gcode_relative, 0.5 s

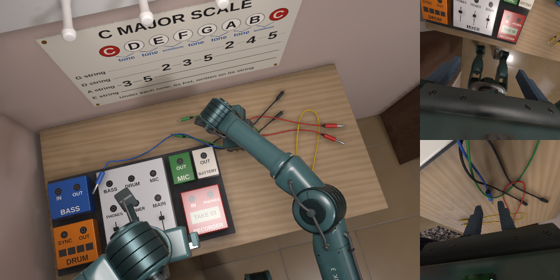R 592 -170 85, -11 -39 -91, 97 -25 -1, 30. L 356 80 373, 0 0 -100, 0 -100 0, 110. Base. Camera 347 -16 1039, 27 -5 -96, -24 -97 -1

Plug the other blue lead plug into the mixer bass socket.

T1 G91 G1 X-6.3 Y-17.4 Z-28.7 A-2.8 B0.6 C0.4 S30.0
